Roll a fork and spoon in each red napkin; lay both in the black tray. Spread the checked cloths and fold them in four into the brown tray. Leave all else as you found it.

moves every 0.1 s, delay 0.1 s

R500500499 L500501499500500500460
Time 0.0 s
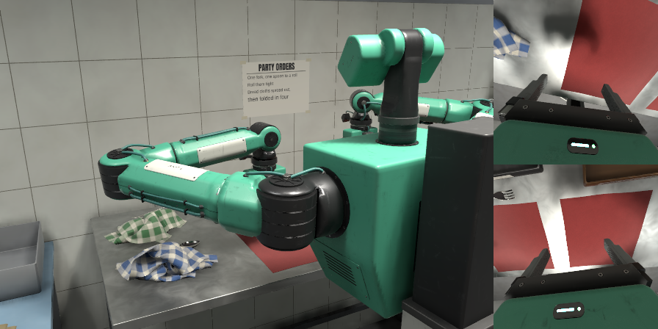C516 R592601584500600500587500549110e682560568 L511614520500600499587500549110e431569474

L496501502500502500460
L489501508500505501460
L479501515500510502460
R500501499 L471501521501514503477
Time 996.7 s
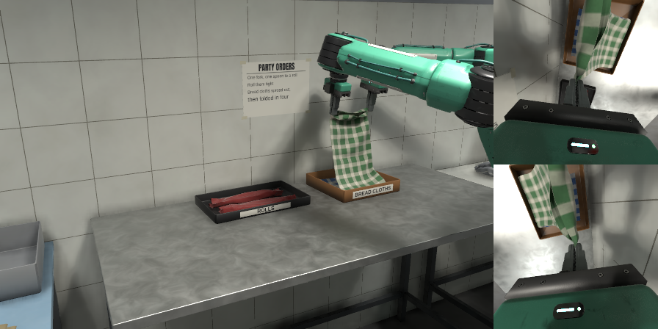C516 R623567672491598517458481588002e716520639 L581567653492598517542519412003e566509552

R495501510503500502500 L495501511
R496501509 L496501509502500501500
R497501506 L497501506
R499500503501500500500 L498501502
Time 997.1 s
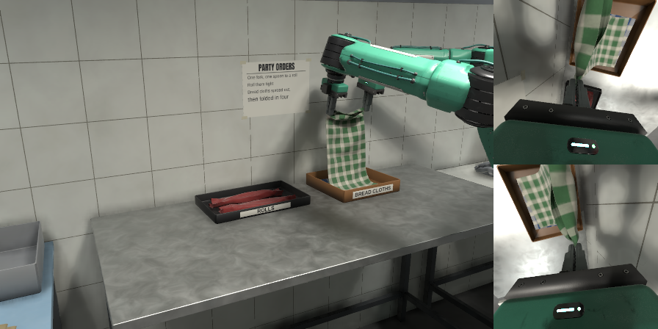C516 R620567678490597521458476588002e714521638 L579568658490597521542523412003e568509555

L500500500501500500500
L501500499
hold
hold
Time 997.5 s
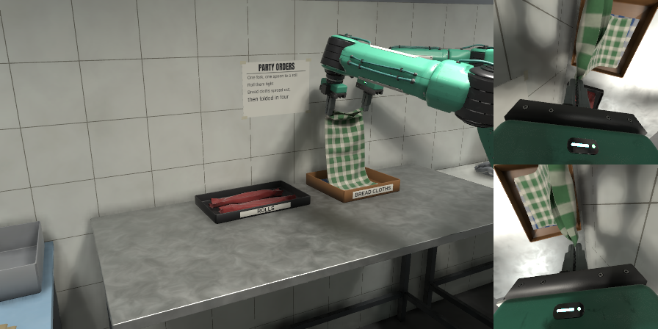C516 R619567679490597522458476587002e713521638 L578568659489597522542525413003e568510555

hold
hold
hold
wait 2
R498504501501499501500 L499504500501499501500
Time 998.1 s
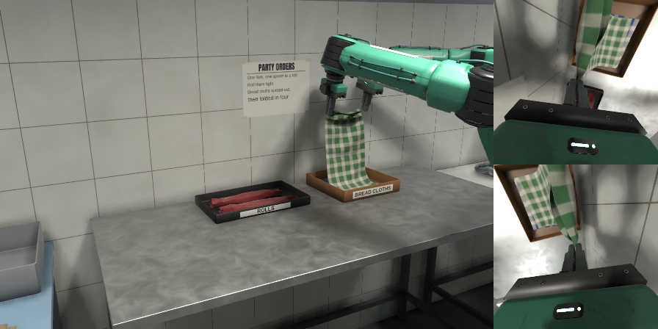C516 R619567679490597522458476587002e713521638 L578568659489597522542524413003e568510555

R495509504502499502500 L497508502502498501500
R493514508503498502500e493505499 L495513505503498502500
R491516511504497502500e493506498 L493516507504498502500
R490517511505497503500e492509499 L493518507505497502500
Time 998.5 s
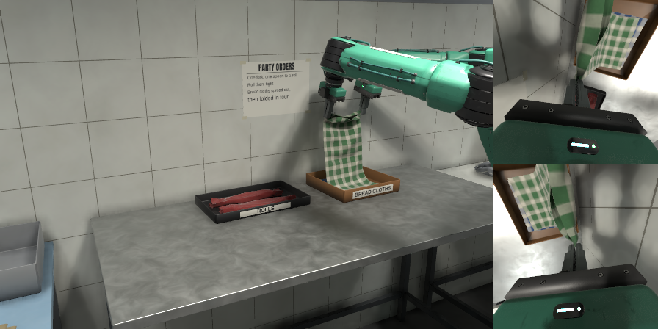C516 R617571682487596525456472586002e712522638 L576572661487596525544528414003e568511555

R491519511505497503500e493511499 L493518507505497503500
R491518511505497503500 L493518507505497503500
R491518511505497503500 L493519508505497502500
R491519510504498502500 L493519507504498502500
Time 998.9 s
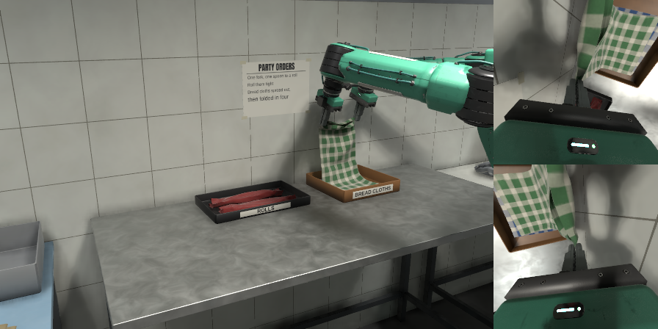C516 R613579687482594531454465581002e709526637 L573580665482593531546536419003e568515556

R492520508504499502500 L494519507504499502500
R493521507504500502500 L494520507504500502500e503511505
R494521507503500502500 L494521507503500502500e505511506
R494521507503500502500 L494521507503500502500e505513507
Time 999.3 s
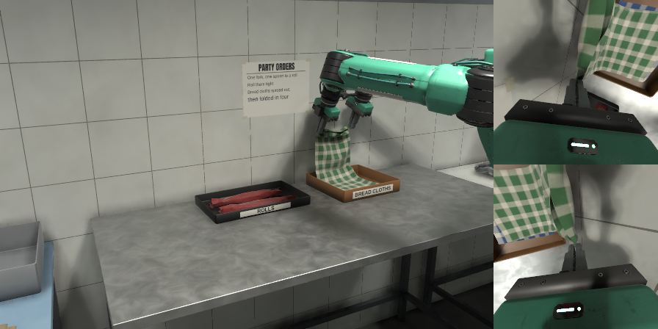C516 R609588691480591535454459579002e706532636 L570589668479591535546541421003e568520557

R494520506503500502500 L494521506503500502500
R495516505503500502500 L495517505503500502500
R497512503 L497511503
R499506501501500501500 L499506501
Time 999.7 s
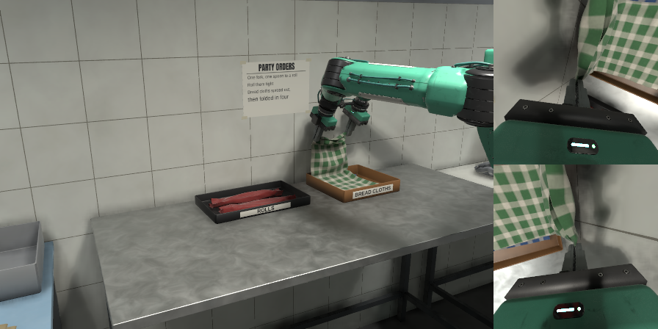C516 R607596694477589539455455577002e704537635 L567597671477589539545545423003e570525559

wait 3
R501500499
hold
R502501497 L502501496
R505502492 L505502492
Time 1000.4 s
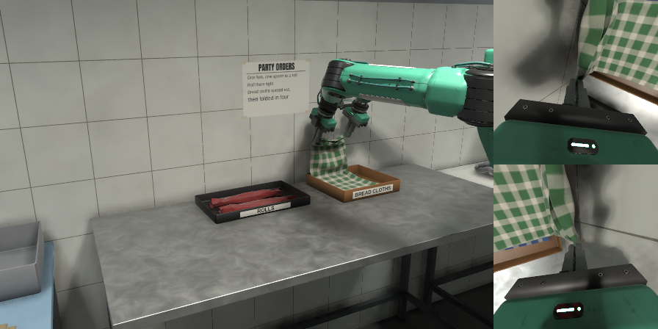C516 R606597695477589539455455577002e703538635 L567598672477589539545545423003e570526560

R508506486 L507505486
R511510481e516500506 L510509481
R512514480e514500506 L511513479
R511516480 L511516479
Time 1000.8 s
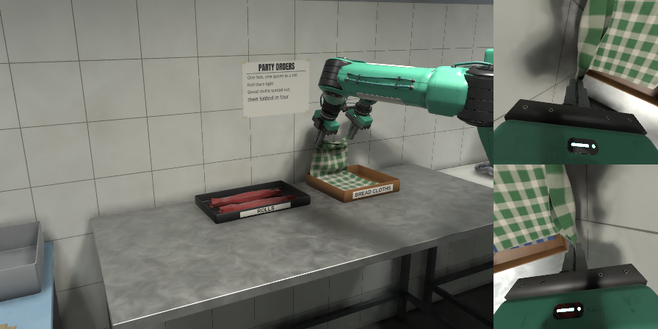C516 R609599689477589539455454577002e708538637 L570600667477589539545546423003e567525557

R510518481 L510518481e493501493
R511518482 L510518482e494500493
R511519482 L511519482e495503495
R511519482 L511520482e495503494
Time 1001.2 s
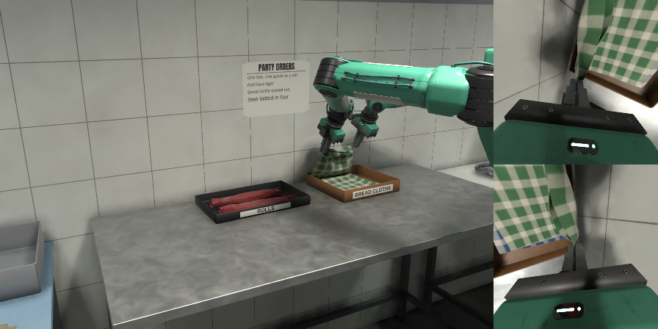C516 R613607681477589539455454577002e714539639 L574607659477589539545546423003e563525553

R510518483 L510519482
R511519483 L510519482
R511520483 L510520483
R510520483499500499500 L511520484500500499500
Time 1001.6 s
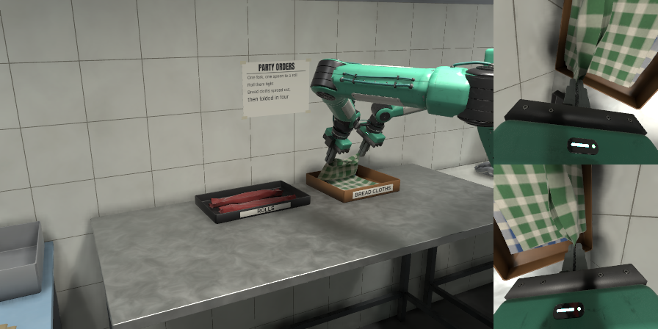C516 R618615674477589539455454577002e719543640 L578615651477589539545546423003e561526551

R510520484 L510520484499500499500
R510521484 L509521483
R510521484499500500500 L510520483499500499500e499506499
R510520484498500499500 L510520483
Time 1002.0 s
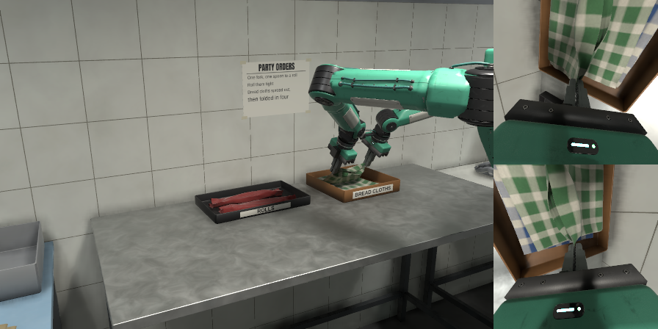C516 R622623667478590538454456577002e722547640 L582624644478590538545544423003e559530549

R509518485 L510517486499500499500
R507514488 L507514488
R505508493 L504509492499500500500
R503503497
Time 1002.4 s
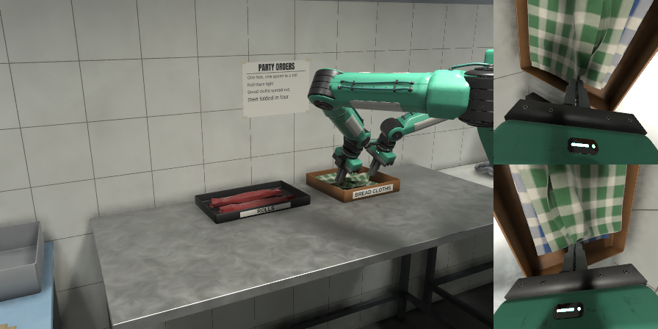C516 R625631661478590537454457578002e724551640 L586632638479590537546543422003e558533549

hold
hold
hold
R501503497 L502502497
R502505495499500500500e498498500 L503505496
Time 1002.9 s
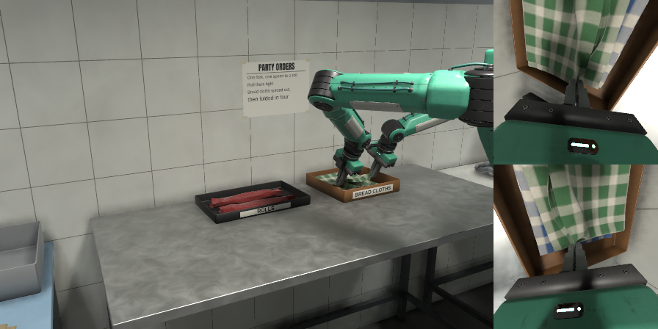C516 R626632661478590537454457578002e725551640 L586632637479591536546542422003e558533549

R503506494e498499500 L503506495499500500500
R503505495499500499500e499503499 L503506494
R503506495e500504499 L503506494499500499500
R502505496 L503505495
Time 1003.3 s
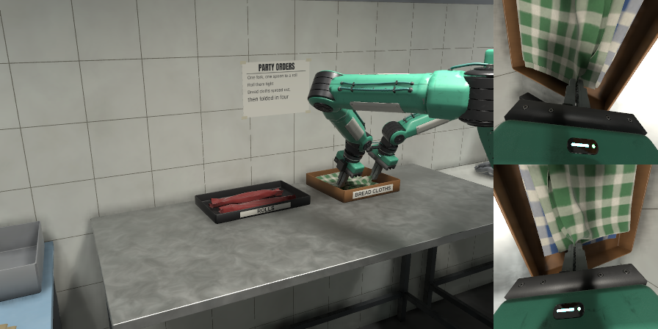C516 R626634659479591535454459579002e725552639 L587635636479591536546541421003e558534549

R502503497 L502503497
hold
hold
hold
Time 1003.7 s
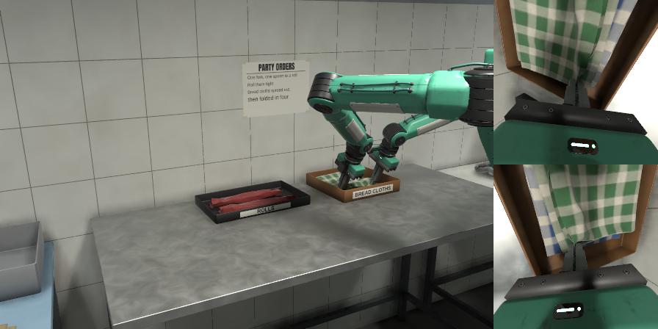C516 R627635658479591535454459579002e725552639 L588636635479591535546541421003e558535548

hold
hold
R500501499500500500516 L500501499500500500515
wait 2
L501500499
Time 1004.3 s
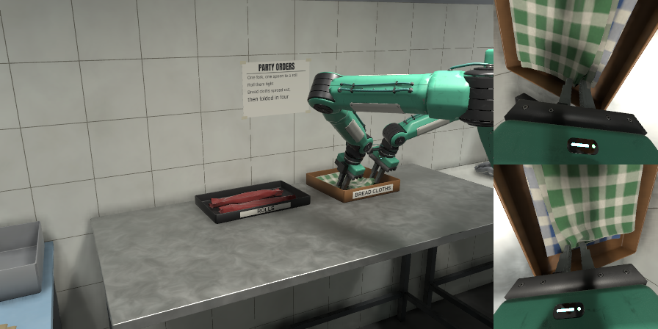C516 R627636658479591535454459579018e725552639 L587636635480591535546540421018e558535548

hold
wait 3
R501499499
R503498496499500500500 L502498496
R504495493498500499500 L504495493499500499500
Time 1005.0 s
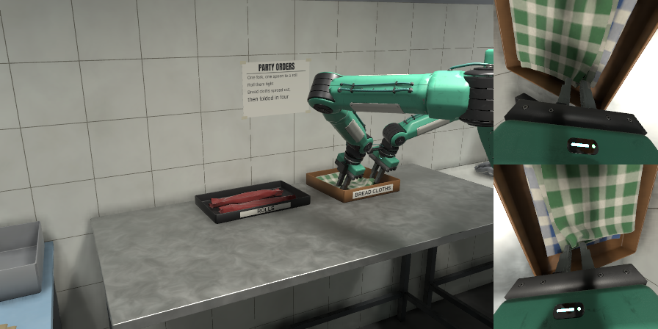C516 R627635658479591535454459579018e725552639 L588636635480591535546540421018e558535548

R506492491498500498500 L506491490497500498500
R508489489497500498500 L507489488496500498500
R509487489496500497500 L506487488496500498500
R508485491495500497500 L505485490496500498500
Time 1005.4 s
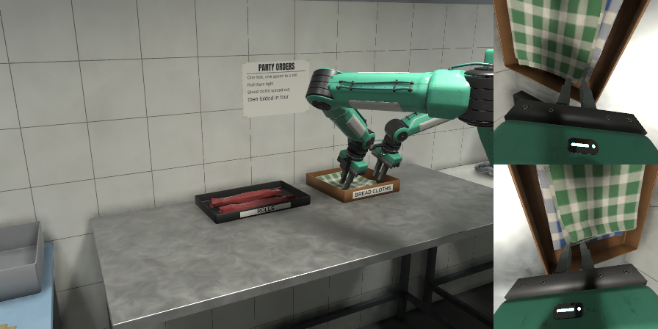C516 R630631654482593531453464580018e727550640 L590632630482593531547536419018e557532547

R508484492496500498500 L504485490496500498500e498487497
R508485492497500498500 L504485489496500498500
R508485492497500498500 L503484489496500498500
R508485493497500498500 L502485490497500498500
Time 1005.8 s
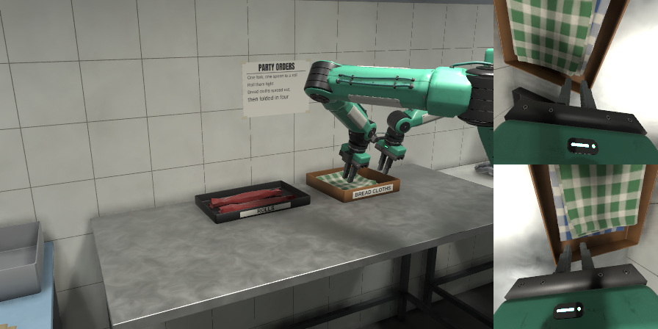C516 R633624650485595526452470582018e729546641 L592625626485596525548530417018e555527545

R507488495498500498500 L502488492498500498500
R505492495498500499500 L502492493
R502496497 L501496496
hold
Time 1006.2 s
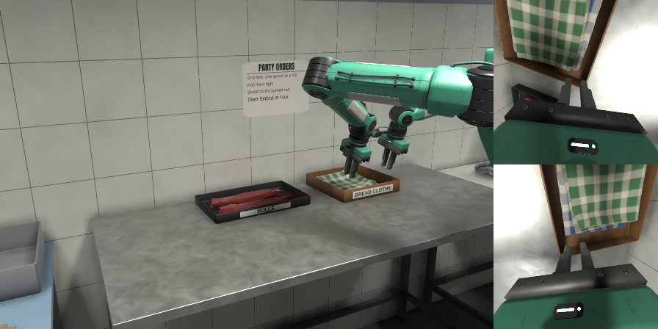C516 R635619648487597522451474583018e732544642 L592620623487596523549526417018e553524542

hold
hold
L501500499
R505499496500500499540 L501498495499500500540
R512496492499500499540 L502496487499500499540
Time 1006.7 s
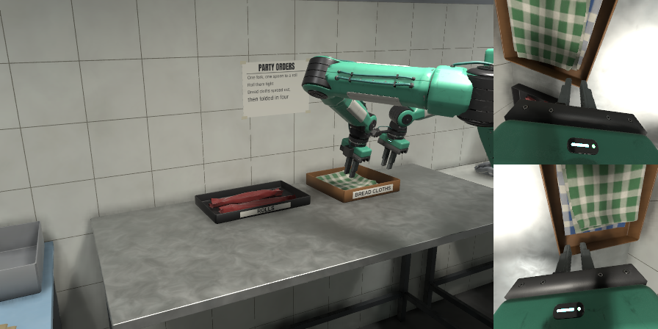C516 R635619648487597522451474583018e732543642 L592620623487596523549526417018e553524542

R522491488498501499540e519490503 L503492477498500499540
R531488483498501499540 L504488468498501499540e490487482
R536486479498501498537 L504486463497501499539e489484479
R537486478497501498500 L505486462497501498500
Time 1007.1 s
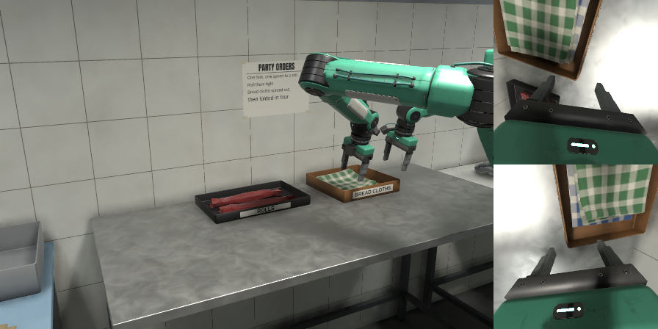C516 R643616644488597520452476584094e739540643 L593617614488597521549524416091e550520537

R536486479497501498500 L505486462497501498500
R537486479497501498500 L504486461497502498500
R537486479497501498500 L504486462497502499500
R537485478496501498500 L505486462496501499500e491488475
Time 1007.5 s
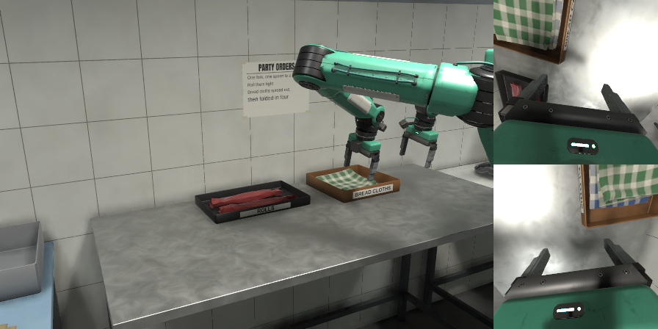C516 R659610634491598517452481586110e753537642 L594610598491598517548519414110e544516525

R536486479497502498500 L505486463496501498500e493489476
R536487479497502498500 L504486462497501498500e492491472
R537486479497501498500 L504486461497501499500
R537486478497501498500 L504486461497501499500
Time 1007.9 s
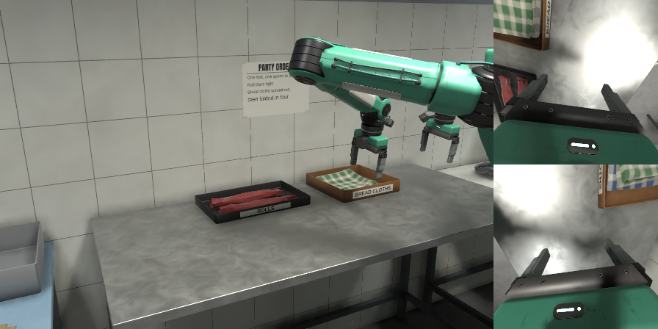C516 R675603625493599512454486588110e767533640 L596604582494599512546514413110e541511514

R533488481497501498500 L504488467497501498500
R525490485 L503491474497501499500
R515494491498500499500e513493495 L502495483
hold
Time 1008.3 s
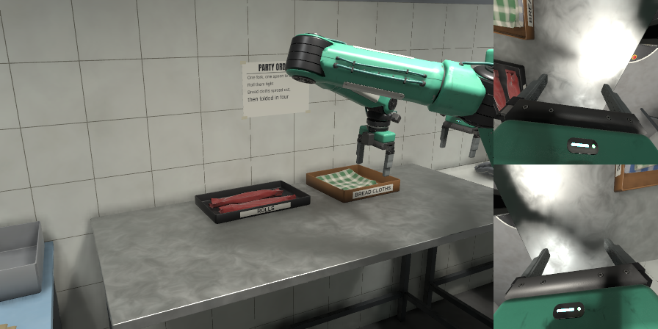C516 R688597617495599509455490589110e779531636 L597598568496600509545510411110e538510502

hold
hold
R501501499
hold
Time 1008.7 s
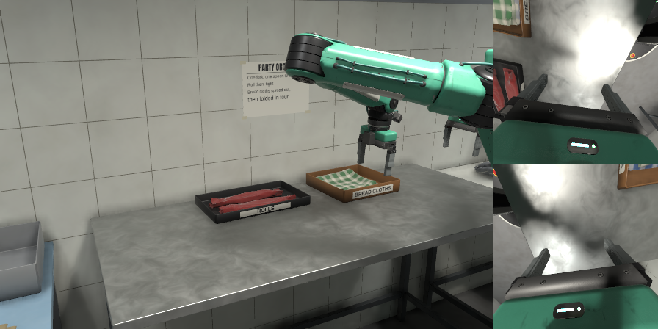C516 R689597616496600507455491589110e780530636 L597597566495600508545509411110e538510501

R502501499
hold
hold
hold
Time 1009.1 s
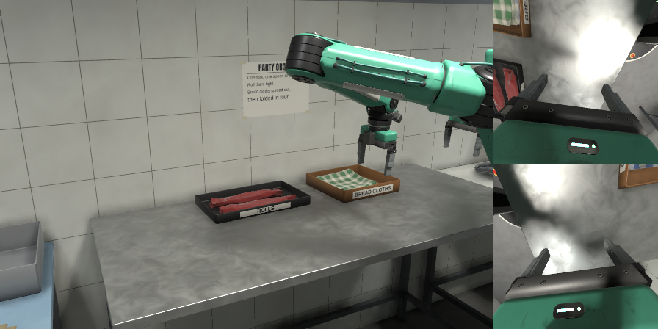C516 R690597616496600507455491589110e781530635 L597597566495600508545509411110e538510501

hold
hold
hold
hold
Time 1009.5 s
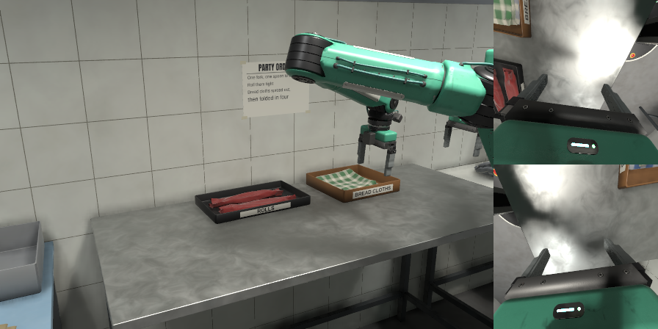C516 R690597616496600507455491589110e781530635 L597597566495600508545509411110e538510501

hold
hold
hold
hold
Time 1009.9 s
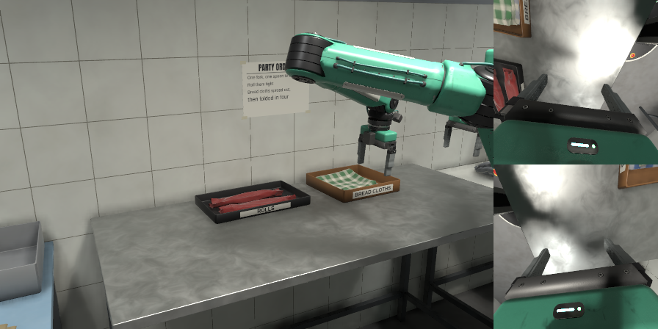C516 R690597616496600507455491589110e781530635 L597597566495600508545509411110e538510501

done
